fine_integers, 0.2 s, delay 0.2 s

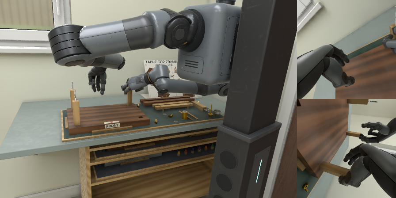R 515 76 138, 80 -23 -55, 27 96 -1, 44, tips 17 16 123, 26 77 125, 6 77 125, -13 40 66. L 516 262 163, -1 0 -100, -100 0 1, 44, tips 17 -16 124, 26 -77 124, 6 -77 124, -13 -40 66. Base. Camera -419 670 432, 76 -58 -29, -60 -80 4
51516,7568,13753,2843,21369,-1658,4419,1660,1638,12330,2627,7697,12485,560,7718,12459,-1310,4012,6634,51627,26153,16347,22203,-22185,-104,4435,1701,-1623,12385,2630,-7713,12447,560,-7703,12431,-1311,-4023,6628,0,0,0

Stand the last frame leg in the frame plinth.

51577,7583,17875,2848,21368,-1652,4420,1686,1649,12329,2644,7720,12482,560,7724,12454,-1312,4015,6641,51677,26181,20494,22210,-22187,-110,4428,1706,-1625,12389,2655,-7716,12445,560,-7691,12428,-1329,-3990,6590,-2,2,-1
